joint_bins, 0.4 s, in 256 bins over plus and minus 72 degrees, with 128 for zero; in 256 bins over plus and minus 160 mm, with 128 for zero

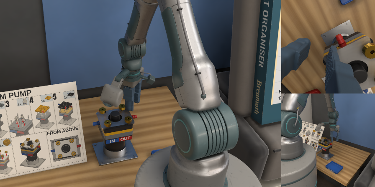R joints -8 36 119 -1 24 -40, 496 61 184, 1 -1 -100, -75 66 -1, 33. Torso joints 378. Base. Camera -619 366 1086, 77 -24 -59, -26 -96 5

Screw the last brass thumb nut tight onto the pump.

124 128 128 128 128 132 93 128 128 128 128
